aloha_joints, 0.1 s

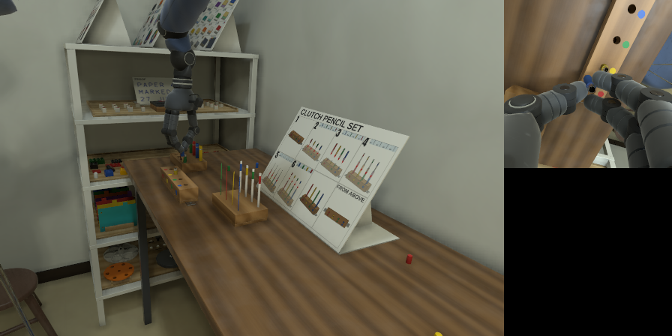R joints 114 9 -117 105 -64 21 -5, 669 80 131, -6 -4 -100, -98 -16 7, 0, tips 0 -12 176, 15 14 179, -15 6 176. Torso joints 630. Base. Camera 178 -846 412, 62 72 -32, 77 -64 5
[1.990, 0.152, -2.041, 1.834, -1.123, 0.359, -0.092, 0.00, 0.000, -0.012, 0.176, 0.015, 0.014, 0.179, -0.015, 0.006, 0.176, 0.630, 0.000, 0.000, 0.000]

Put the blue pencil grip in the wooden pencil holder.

[2.008, 0.234, -2.055, 1.933, -1.123, 0.344, -0.088, 0.00, 0.000, -0.006, 0.174, 0.015, 0.005, 0.175, -0.015, 0.006, 0.176, 0.629, 0.000, 0.000, 0.000]
